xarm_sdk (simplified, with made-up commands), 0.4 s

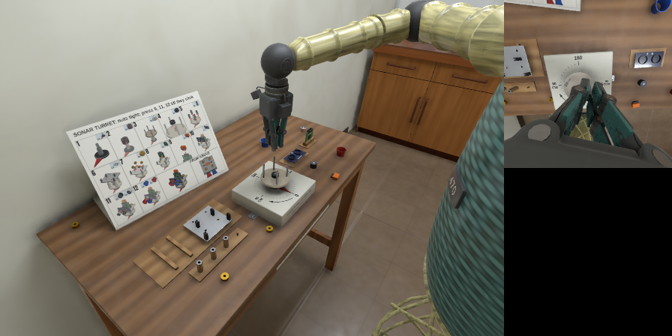R 554 -370 195, 0 0 -100, -59 -81 1, 8. Base. Camera 334 357 648, 30 -75 -59, -93 -37 0
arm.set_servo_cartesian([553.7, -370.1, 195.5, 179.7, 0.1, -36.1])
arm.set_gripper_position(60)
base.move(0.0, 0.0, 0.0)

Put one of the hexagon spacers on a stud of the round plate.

arm.set_servo_cartesian([553.6, -370.9, 184.1, 179.8, 0.0, -36.1])
arm.set_gripper_position(0)
